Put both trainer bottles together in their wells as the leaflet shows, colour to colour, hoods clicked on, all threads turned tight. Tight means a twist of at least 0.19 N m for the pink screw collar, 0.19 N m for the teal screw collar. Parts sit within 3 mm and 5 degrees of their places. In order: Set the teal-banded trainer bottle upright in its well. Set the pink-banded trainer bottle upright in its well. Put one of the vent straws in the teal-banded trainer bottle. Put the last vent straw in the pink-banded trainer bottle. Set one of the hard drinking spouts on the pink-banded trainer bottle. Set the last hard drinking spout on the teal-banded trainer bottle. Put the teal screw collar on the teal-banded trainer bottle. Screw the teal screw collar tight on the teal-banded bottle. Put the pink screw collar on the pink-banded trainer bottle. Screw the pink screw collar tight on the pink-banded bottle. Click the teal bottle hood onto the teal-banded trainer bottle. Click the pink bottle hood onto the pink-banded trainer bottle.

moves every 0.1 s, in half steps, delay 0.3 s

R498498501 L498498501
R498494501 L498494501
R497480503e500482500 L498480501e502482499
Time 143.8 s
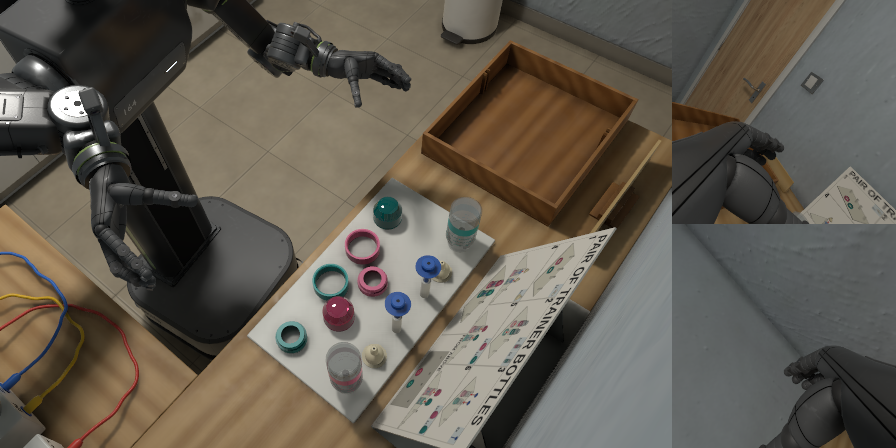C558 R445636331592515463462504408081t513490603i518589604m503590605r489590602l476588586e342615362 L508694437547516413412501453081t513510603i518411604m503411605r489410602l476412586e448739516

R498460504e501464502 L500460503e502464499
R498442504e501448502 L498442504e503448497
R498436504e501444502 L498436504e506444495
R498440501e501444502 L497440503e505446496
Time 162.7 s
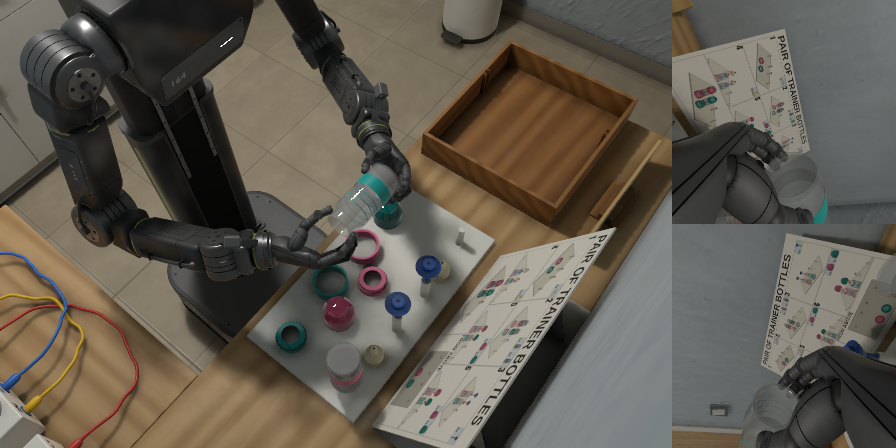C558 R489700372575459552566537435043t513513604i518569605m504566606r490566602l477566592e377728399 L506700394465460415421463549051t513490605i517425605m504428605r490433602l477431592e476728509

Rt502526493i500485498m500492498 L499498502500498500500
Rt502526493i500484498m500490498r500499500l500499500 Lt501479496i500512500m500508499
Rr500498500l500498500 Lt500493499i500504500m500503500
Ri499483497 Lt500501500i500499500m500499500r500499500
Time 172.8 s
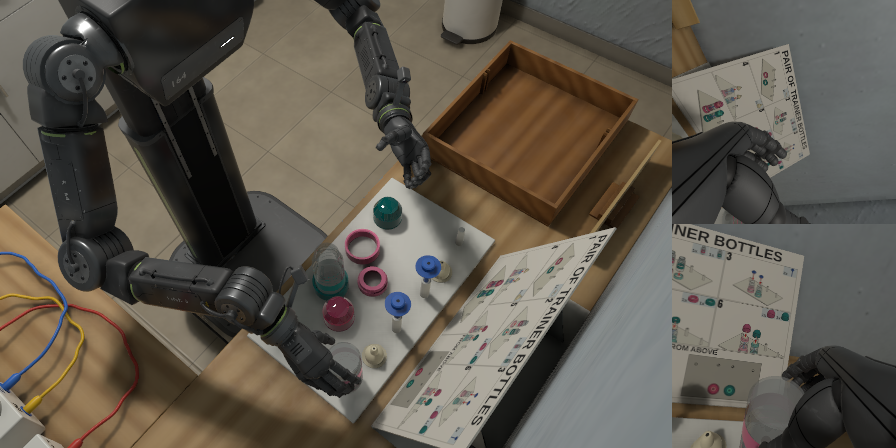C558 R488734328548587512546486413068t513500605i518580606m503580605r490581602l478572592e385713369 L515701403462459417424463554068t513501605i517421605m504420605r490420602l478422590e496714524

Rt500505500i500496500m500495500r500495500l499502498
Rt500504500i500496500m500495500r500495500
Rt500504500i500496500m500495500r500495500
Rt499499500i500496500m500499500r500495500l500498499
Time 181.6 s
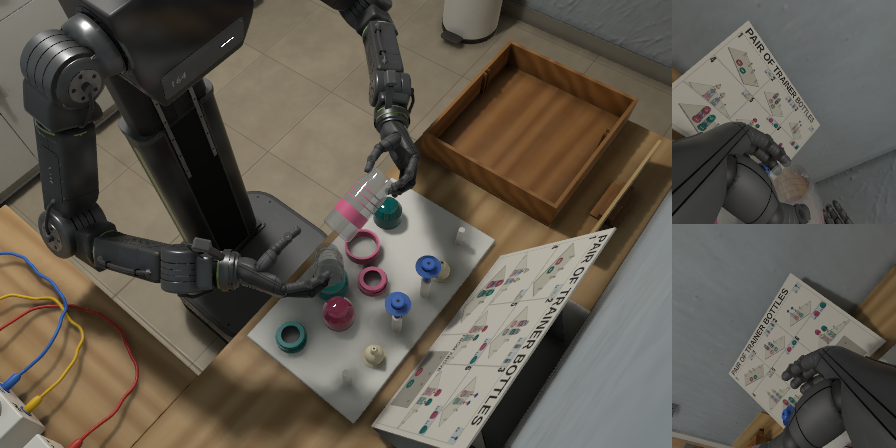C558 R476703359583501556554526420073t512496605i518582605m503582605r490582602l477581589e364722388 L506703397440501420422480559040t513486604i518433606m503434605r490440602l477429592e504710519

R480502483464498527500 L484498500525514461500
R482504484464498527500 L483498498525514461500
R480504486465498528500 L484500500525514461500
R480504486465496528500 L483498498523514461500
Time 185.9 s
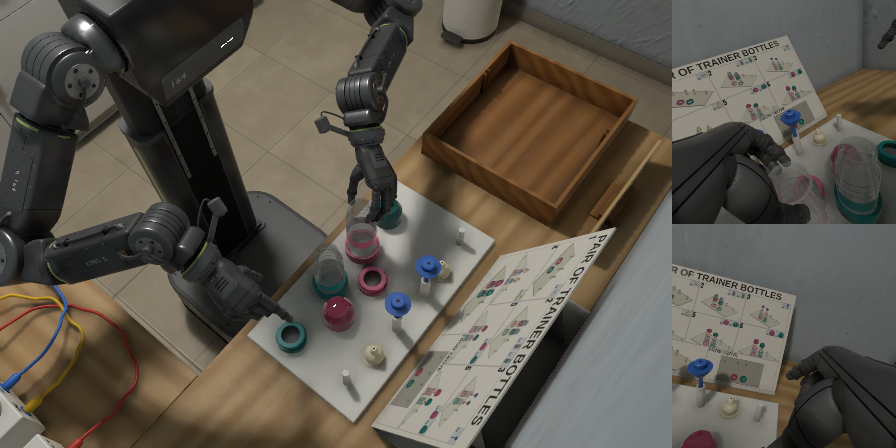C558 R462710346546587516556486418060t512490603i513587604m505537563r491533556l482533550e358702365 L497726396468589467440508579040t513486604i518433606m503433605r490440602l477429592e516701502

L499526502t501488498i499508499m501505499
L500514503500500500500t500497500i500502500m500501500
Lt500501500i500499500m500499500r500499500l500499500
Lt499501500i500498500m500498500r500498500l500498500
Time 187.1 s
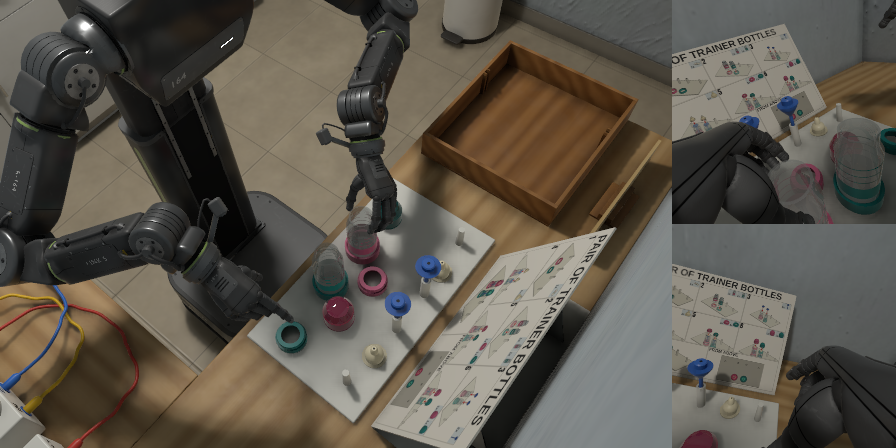C558 R462710346546587516556486419060t512490603i513587604m505537563r492533556l482533550e358702365 L497732396468589467440508579059t513496605i518424606m503425605r490426602l477420590e514703503

R557510510504496501500t500515501i500488501 L514454517498496499500
R587516512507494501500t500513500i500491499 L531438532498490499500
R606522514509494502500t500512500i500492499 L551434549497486497500
R619524518510494503500t500507500i500490500 L568436566496480499500e521452568
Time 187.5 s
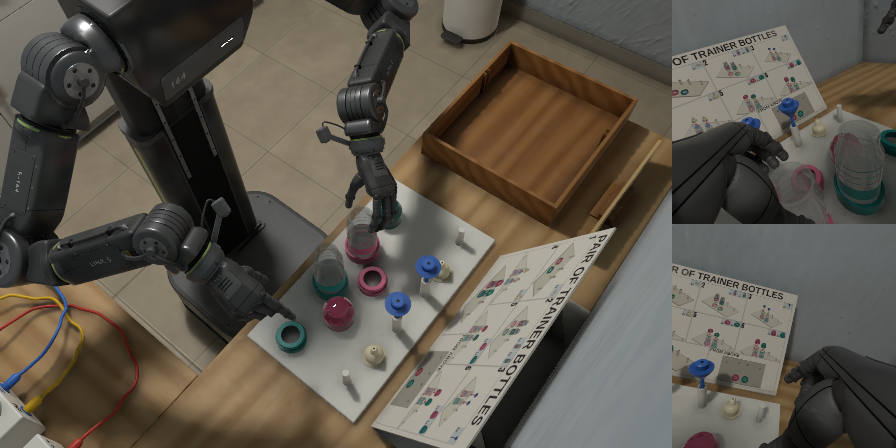C558 R468711347545587519557488419040t513503604i513576606m505537563r492533556l482533550e362704364 L498728397469589466438508578061t513497605i518424606m503424605r490424602l477422591e515702504

R623524519510494503500t500505500i500495500 L578442578494476498500e518446584
R626524519510492503500i500495500 L582446583494474498500e513442590
R625526517509492502500t500505499i500495499m500500499 L579450580495474496500e507442585
R613528515509494502500t500499500i500499500 L569456570495478496500
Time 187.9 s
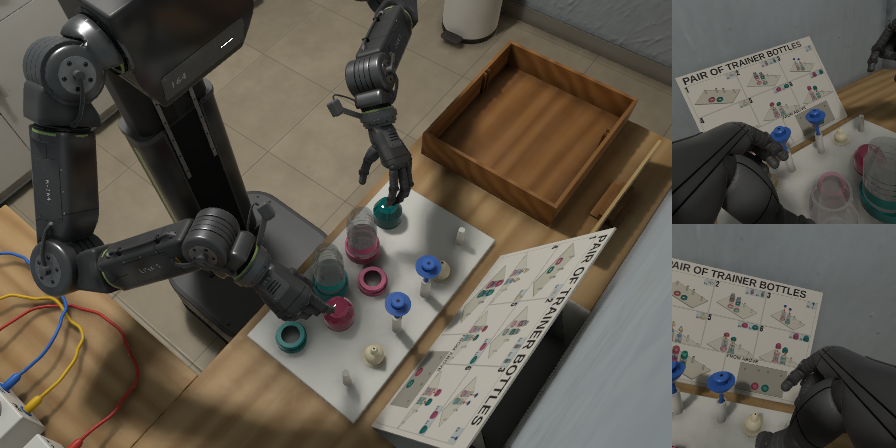C558 R488715349542587526561494421027t513512604i513567606m505537563r492533555l482533550e383709364 L510717408474588461430511570061t513497605i518424606m503424605r490424602l477423591e518695514

R596532514507496501500t500499500 L554466554497482497500
R570534510506498500500t500499500i500501500 L531478532
R544530506504498498500m500500501
R520520501
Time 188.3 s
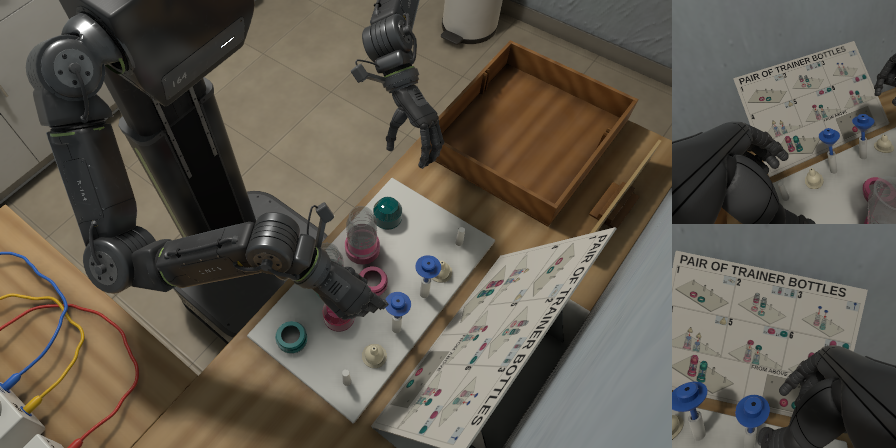C558 R507721352539586532564499423025t513513604i513565605m505537562r492533555l482533550e402709366 L522710419481588456421514560061t513497605i518424606m503424605r490424602l477423591e519685527

hold
hold
hold
R499498502
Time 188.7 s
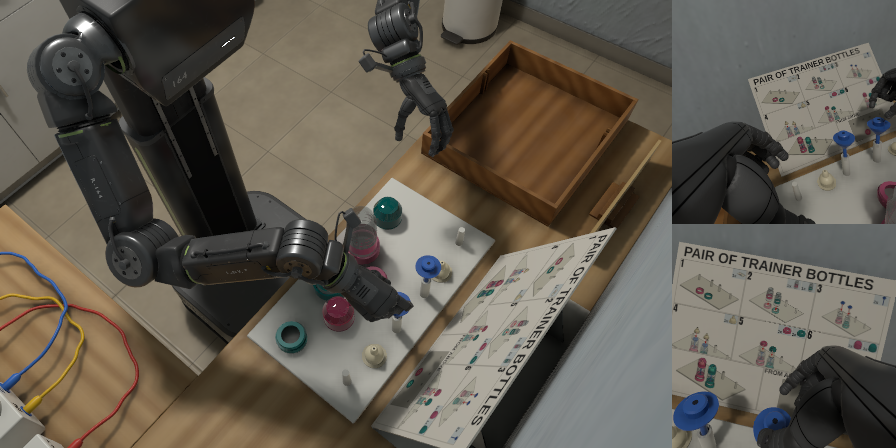C558 R511724353540585534565500424024t513514604i513565605m505537563r492533555l482533550e407709368 L523709420482588455421514560061t513497605i518424606m503424605r490424602l477423591e519684529

hold
hold
L498500499
hold
hold
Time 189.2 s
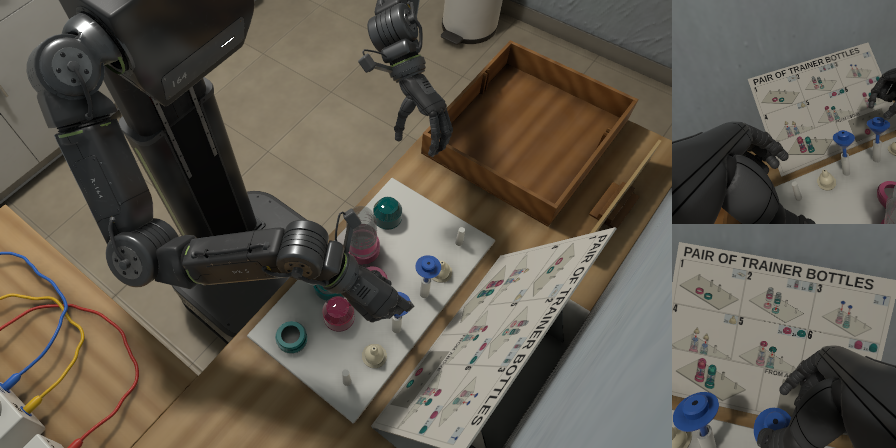C558 R511724353540585533564500423024t513514604i513565605m505537563r492533555l482533550e407709368 L523710420482588455421514560061t513497605i518424606m503424605r490424602l477423591e519684529

hold
R497508500
R496520499
R496532499
R496536499
R497532500
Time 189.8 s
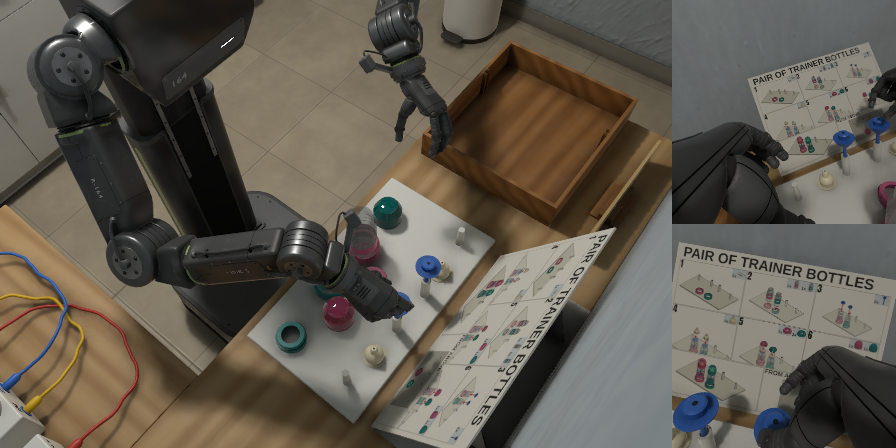C558 R511725353540585533564500423024t513514604i513565605m505537563r492533555l482533550e407709369 L523710420482588455421514560061t513497605i518424606m503424605r490424602l477423591e519684529

R497524500
R499514502
hold
hold
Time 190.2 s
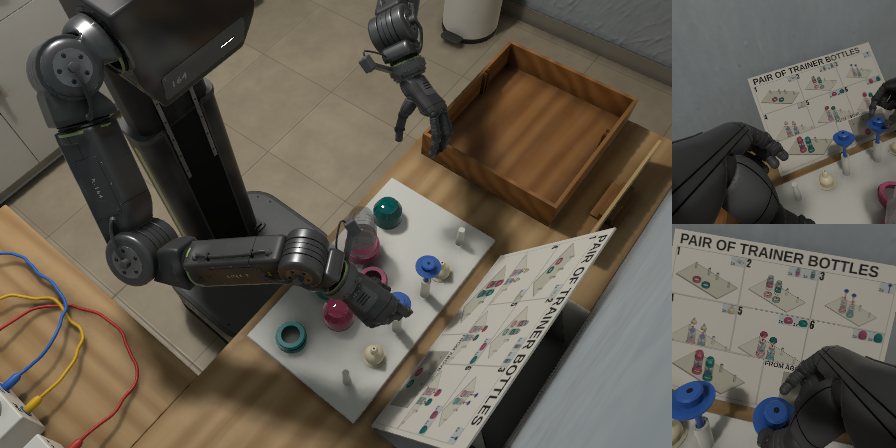C558 R511730352540585533564500423024t513514604i513565605m505537563r492533555l482533550e406711370 L523710420482588455421514560061t513497605i518424606m503424605r490424602l477423591e519684529

R497500500t500502500i500498500
Rt500504500i500496500
hold
Rt500499500i500496500
Ri499496500
Ri499496500
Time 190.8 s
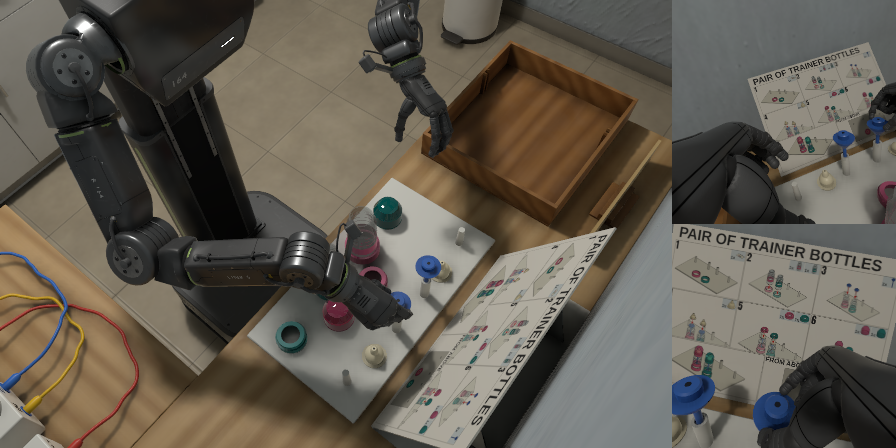C558 R511732352540585533564500423022t513515604i513564605m505537563r492533555l482533550e406711370 L523710420482588455421514560061t513497605i518424606m503424605r490424602l477423591e519684529

Ri499496500
Ri500495500
Ri500495500
Ri500494500
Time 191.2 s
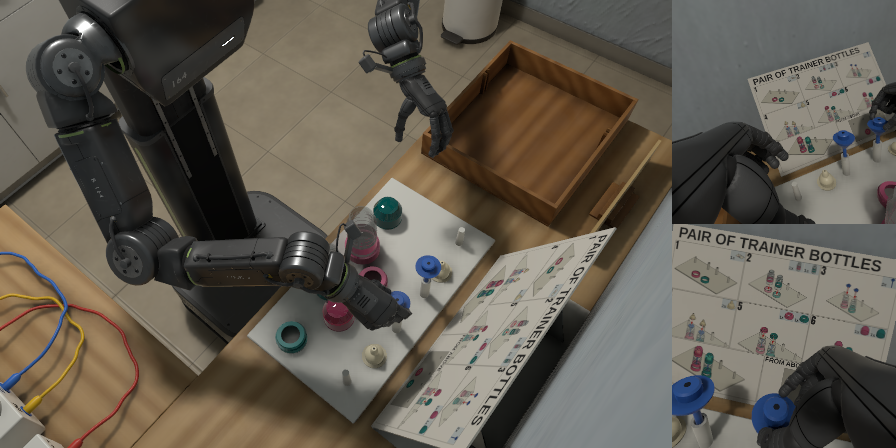C558 R511732352540585533564500423022t513514604i513561606m505537563r492533555l482533550e406711370 L523710420482588455421514560061t513497605i518424606m503424605r490424602l477423591e519684529

Ri500493499
Ri500493499
Rt499501500i500497499
Rt500507499i501492498m500500499
Rt501512498i502486496m500500497r500500498l500500498
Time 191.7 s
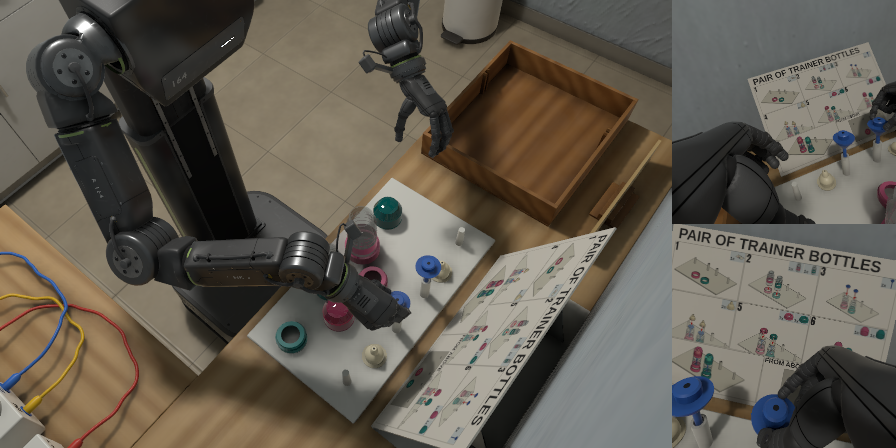C558 R511731352540585533564499423021t513514604i513558606m505537563r492533555l482533550e406711370 L523710420482588455421514560061t513497605i518424606m503424605r490424602l477423591e519684529

Rt501515497i502483495l501500498
Rm500500497r500500497
Rm500500497l501501498
Rr500500498
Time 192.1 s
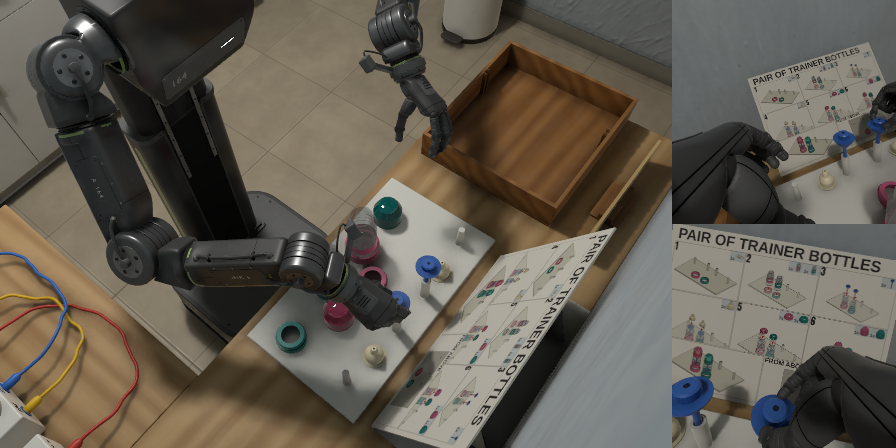C558 R511732352540585533564499423019t513516604i513558605m505537561r492533555l482533549e406711370 L523710420482588455421514560061t513497605i518424606m503424605r490424602l477423591e519684529

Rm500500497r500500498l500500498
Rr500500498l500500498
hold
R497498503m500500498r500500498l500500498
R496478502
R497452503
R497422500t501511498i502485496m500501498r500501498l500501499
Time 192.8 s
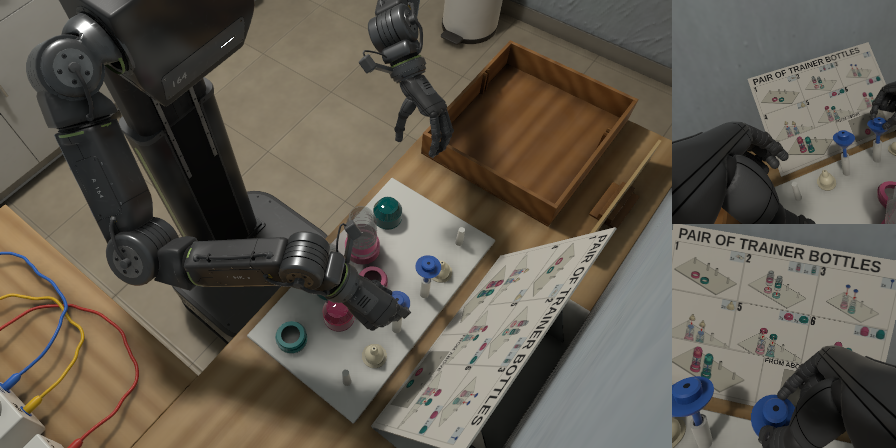C558 R511732352540585533564499423018t513516604i513558605m505537556r492533551l482533545e406711370 L523710420482588455421514560061t513497605i518424606m503424605r490424602l477423591e519684529

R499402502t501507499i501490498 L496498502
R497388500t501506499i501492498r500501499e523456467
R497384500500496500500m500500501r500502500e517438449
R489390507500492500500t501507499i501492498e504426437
